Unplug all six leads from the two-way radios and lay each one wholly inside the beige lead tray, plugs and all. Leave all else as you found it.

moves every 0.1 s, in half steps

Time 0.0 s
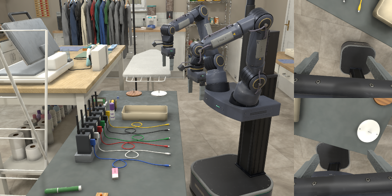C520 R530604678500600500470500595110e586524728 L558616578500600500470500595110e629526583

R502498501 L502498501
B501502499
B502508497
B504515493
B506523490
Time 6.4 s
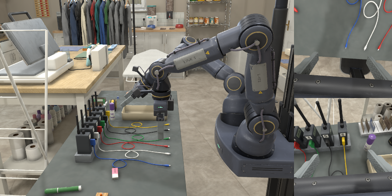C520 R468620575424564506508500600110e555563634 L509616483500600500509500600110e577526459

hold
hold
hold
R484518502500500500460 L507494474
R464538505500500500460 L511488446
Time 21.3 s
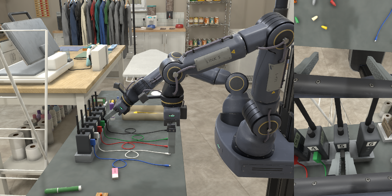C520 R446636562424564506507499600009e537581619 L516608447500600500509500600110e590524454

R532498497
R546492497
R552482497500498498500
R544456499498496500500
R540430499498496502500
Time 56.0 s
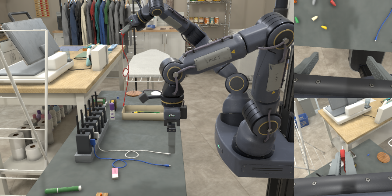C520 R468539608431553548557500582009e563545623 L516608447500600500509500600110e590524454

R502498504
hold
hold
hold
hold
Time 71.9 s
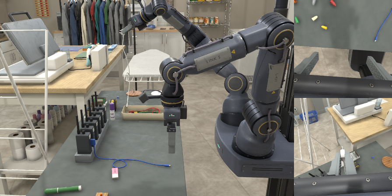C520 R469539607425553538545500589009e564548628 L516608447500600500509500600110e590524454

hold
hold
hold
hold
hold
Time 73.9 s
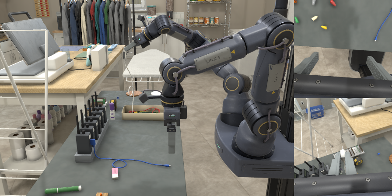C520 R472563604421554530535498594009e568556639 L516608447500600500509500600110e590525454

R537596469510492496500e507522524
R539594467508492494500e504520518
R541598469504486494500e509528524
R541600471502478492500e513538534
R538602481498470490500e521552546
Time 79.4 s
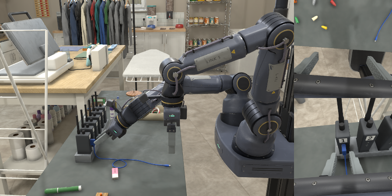C520 R444636502424564506508500600028e528597567 L516608447500600500509500600110e590524454

R468504507
R490500504
hold
R500498504500500500472
hold
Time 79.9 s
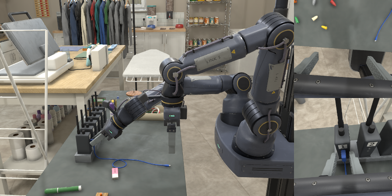C520 R441636502424564506508500600028e528598565 L516608447500600500509500600110e590524454

hold
hold
hold
hold
hold
hold
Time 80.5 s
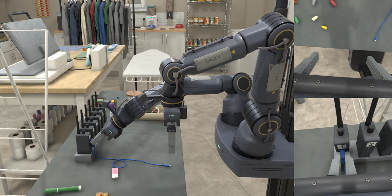C520 R441636502424564506508500600009e528598565 L516608447500600500509500600110e590524454

R518498498
R532496497
R546492495
R548482497e496496518
R540456507500502500500
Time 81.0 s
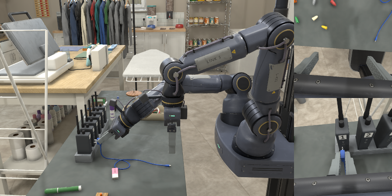C520 R449634502423564506508500600009e527596568 L516608446500600500509500600110e590524454

R534430515500506500500
R534408517500506502500
R536396517500506502500e506448510
R536392519502508502500e510448506
R536394519502508502500e512446502
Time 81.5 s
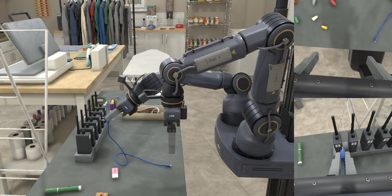C520 R458609506423563511513500599009e529584573 L516608447500600500509500600110e590524454

R536392517500508502500e516442500
R536392519500508502500e518444500
R536392521500508502500e520444496
R535392523502508502500e522446496
R533390529502510502500e526446497
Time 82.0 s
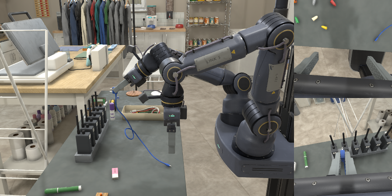C520 R467581511423561516520499598009e534569573 L516608447500600500509500600110e590524454

R529400535500510502500e524450501
R523412544500510504500e520458510
R515428550502510504500e516466514
R505444558502512504500e512474520
R497458564500512504500e509482528
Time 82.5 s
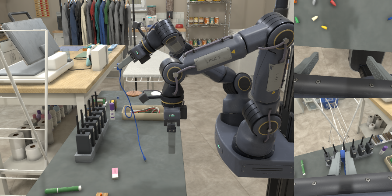C520 R470562523423559524530499596009e539559576 L516608447500600500509500600110e590524454

R492472570500512504500e505488536
R490480572502512502500e509484540
R490482576502512502500e513476546
R492484574500510504500
R494484576500510504500
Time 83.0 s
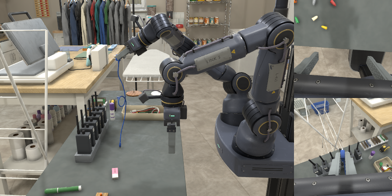C520 R467557542424557532539500592009e541554587 L516608447500600500509500600110e590524454

R496482578500510502500
R496476590500508502500e515492556
R498472600500508502500e517494564
R500472606502508502500e521494566
R502470602502508502500e525492559
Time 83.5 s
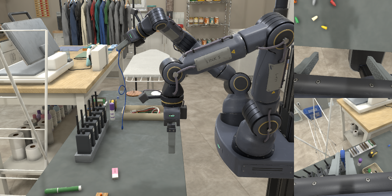C520 R466552563426555538545500589009e546552603 L516608447500600500509500600110e590524454

R502472596500508502500e527492555
R504472590500506502500e527492549
R504474584500506502500e525494545
R504476578500506502500e523496538
R504478572e521496532
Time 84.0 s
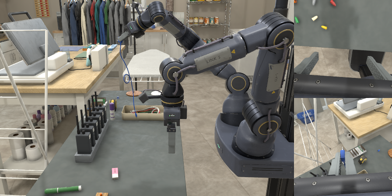C520 R466545588427554542551500586009e553550615 L516608447500600500509500600110e590524454

R503482566502504502500
R503482558502504502500
R503484552500504500500
R503484546500504500500
R503486542
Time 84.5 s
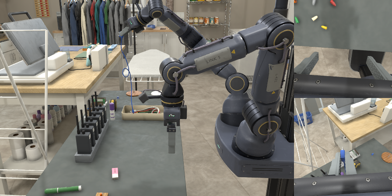C520 R467541601428554545553500585009e558548621 L516608447500600500509500600110e590525454

R503490536500502502500e506504516
R505490530500502502500
R502492522
R502494516
R502496510500502500500
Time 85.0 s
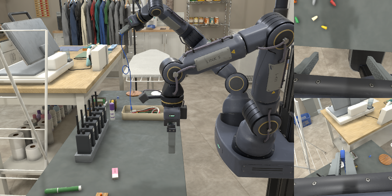C520 R467539608429553546554500584009e560549624 L516608447500600500509500600110e590524454

hold
hold
hold
hold
hold
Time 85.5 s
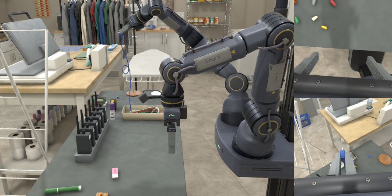C520 R467539608429553546555500584009e560548624 L516608447500600500509500600110e590524454

hold
R504498502
hold
hold
hold
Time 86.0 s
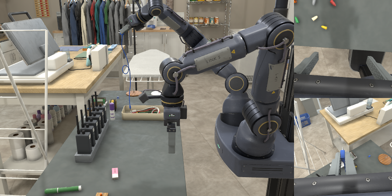C520 R467539609429553546555500584009e560548624 L516608447500600500509500600110e590524454

hold
hold
hold
hold
hold
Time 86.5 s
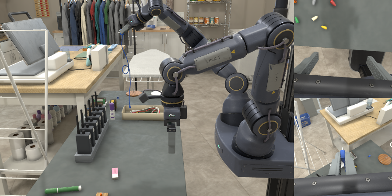C520 R467539609429553546555500584009e560548624 L516608447500600500509500600110e590524454

hold
hold
hold
hold
hold
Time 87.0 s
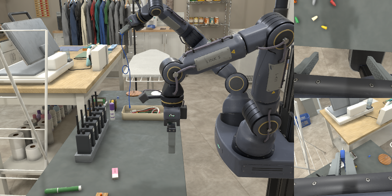C520 R467539609429553546555500584009e560548624 L516608447500600500509500600110e590524454

hold
hold
hold
hold
hold
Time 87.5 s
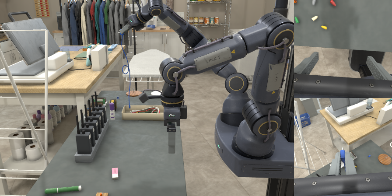C520 R467539609429553546555500584009e560548624 L516608447500600500509500600110e590524454

hold
hold
hold
hold
hold
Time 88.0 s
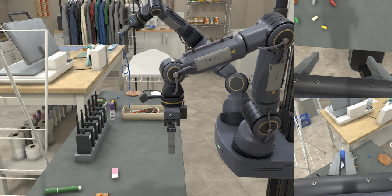C520 R467539609429553546555500584009e560548624 L516608447500600500509500600110e590524454

hold
hold
hold
hold
hold
R494528498498496500500
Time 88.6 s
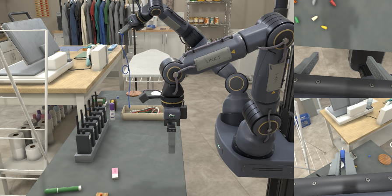C520 R467539608429553546555500584009e560548624 L516608447500600500509500600110e590524454

R486558496496494500500
R484588494494494500500e493540538
R492602488494492500500e495546544
R508610480500486498500e505544548
R527606473506484498500e513536546
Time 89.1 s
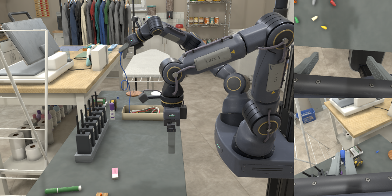C520 R465564605425554539547502588009e560557634 L516608447500600500509500600110e590524454

R541604469506484496500e517532542
R547602469506482494500e519530540
R547602475502474492500e525540547
R548602479498468492500e533548555
R544600487496464490500e539554557
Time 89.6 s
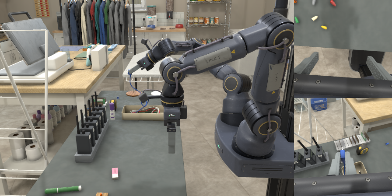C520 R477591598421557523526497596009e567567646 L516608447500600500509500600110e590524454

R540602493498464486500e539558553
R530602507508474480500e523546534
R522608520517484474500e504532516
R503602532523486473500e494526506
R483592544526482477500e492528504
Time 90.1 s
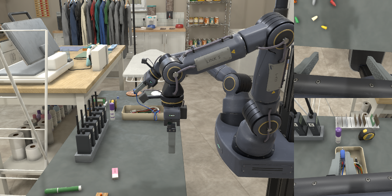C520 R481618603430570515505483598009e572578654 L516608447500600500509500600110e590524454

R465580553528478483500e492532506
R459570557528476487500
R461564551528476487500
R471556541526476485500
R485550526522476482500
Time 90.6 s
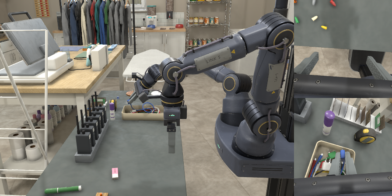C520 R472636615437575518480461590009e569584655 L516608447500600500509500600110e590524454

R498544516520476478500e484510492
R504536506518480478500
R506526500512486482500
R506514500506492490500
hold
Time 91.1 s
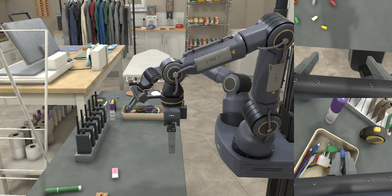C520 R472644617446582518462457582009e566585653 L516608447500600500509500600110e590525454

hold
hold
hold
hold
hold
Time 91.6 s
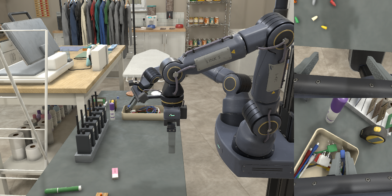C520 R472644617446582518462457582009e566585653 L516608447500600500509500600110e590525454

hold
hold
hold
hold
hold
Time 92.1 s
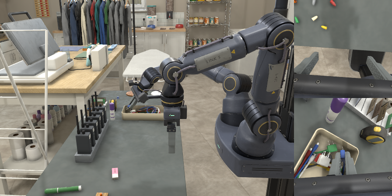C520 R472644617446582518462457582009e566585653 L516608447500600500509500600110e590525454

hold
hold
hold
hold
hold
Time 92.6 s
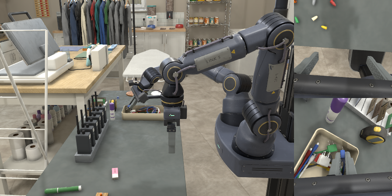C520 R472644617446582518462457582009e566585653 L516608447500600500509500600110e590525454

hold
hold
hold
R502498500502500500519
hold
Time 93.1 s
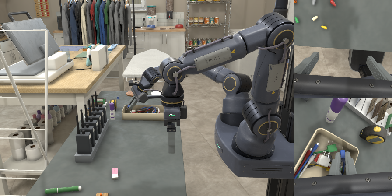C520 R472644617446582519462456581009e566585653 L516608447500600500509500600110e590525454

R502498498500500500500
hold
hold
hold
R506494498498502498500
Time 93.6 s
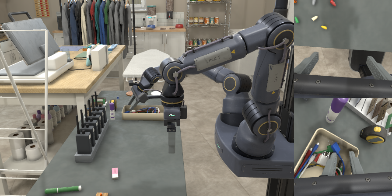C520 R472644617446582519462457582028e565585653 L516608447500600500509500600110e590525454

R522476494496508492500
R534462491492512486500
R536466491488518478500
R532482493483522474500e486494488
R526494493481524472500
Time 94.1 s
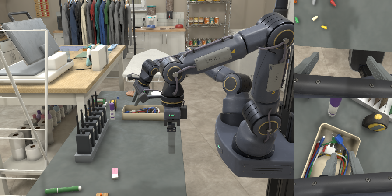C520 R479638615463592516468471590028e565580651 L516608447500600500509500600110e590525454

R524498493481524472500
R522498496483524472500
R522500496483524472500
R522502494483524472500
R522502494483522474500
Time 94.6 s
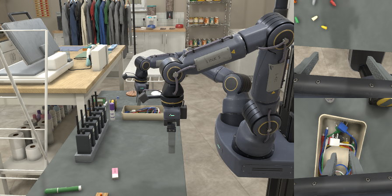C520 R484638613487599507483491598028e560581648 L516608447500600500509500600110e590525454

R520500494486520478500e480516490
R514498498490514482500
R508498498
R504498500500502498500
R502498500
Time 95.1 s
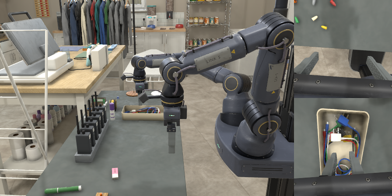C520 R487638612500600500493500600028e558583646 L516608447500600500509500600110e590524454

hold
hold
R498518504
R494536508
R488542508
R484532502
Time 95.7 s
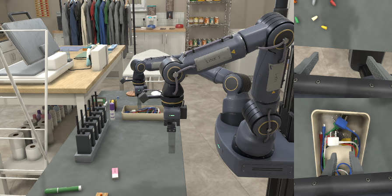C520 R485644614500600500493500600028e557586646 L516608447500600500509500600110e590524454

R478516496
R476504493
R474498489e474514479
R474496489
R478484490
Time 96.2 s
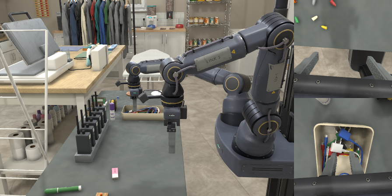C520 R479646612500600500493500600028e551589642 L516608447500600500509500600110e590524454

R488468494500502500532
R502438496500502502500
R514414500500504506500e516458504
R526398499500506510500e530450513
R534404501498508510500e536452517
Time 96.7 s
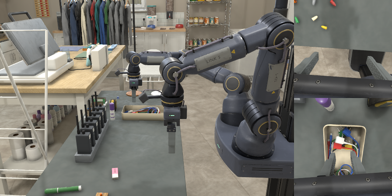C520 R479632611497600500495499600033e553580641 L516608447500600500509500600110e590524454

R532418501498508508500
R526436501498506506500
R514464500500502504500
R506486500
R502498500500500500500
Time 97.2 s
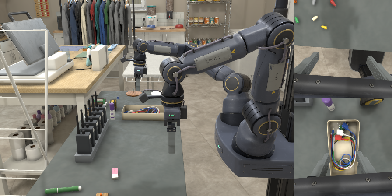C520 R484616611491600500500500600060e560572644 L516608447500600500509500600110e590524454

hold
hold
hold
hold
hold
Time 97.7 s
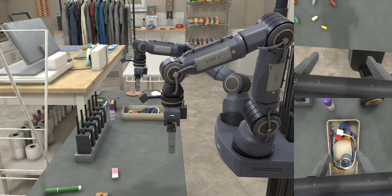C520 R484616611491600500500500600060e559572644 L516608447500600500509500600110e590524454

hold
hold
hold
hold
hold
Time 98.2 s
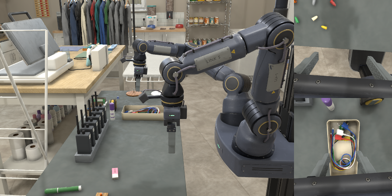C520 R484616611491600500500500600060e559572644 L516608447500600500509500600110e590524454

done
